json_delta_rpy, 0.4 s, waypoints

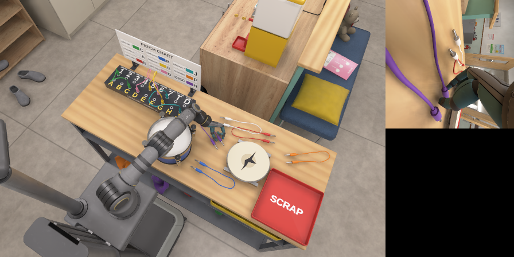R 576 -223 11, -47 -53 -71, 75 -66 0, 13, tips 13 21 104, 13 57 105, 6 36 63. Base. Camera 9 -381 1259, 39 22 -89, 49 -87 0

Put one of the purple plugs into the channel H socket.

{"arm": {"position": {"x": -0.2, "y": 0.2, "z": -0.9}, "grip": 0.07, "thumb": {"thumb_x": -0.2, "thumb_y": 4.1, "thumb_z": 0.0}, "index": {"index_x": -0.3, "index_y": -6.1, "index_z": 0.1}, "middle": {"middle_x": -0.1, "middle_y": 0.3, "middle_z": 0.6}}}
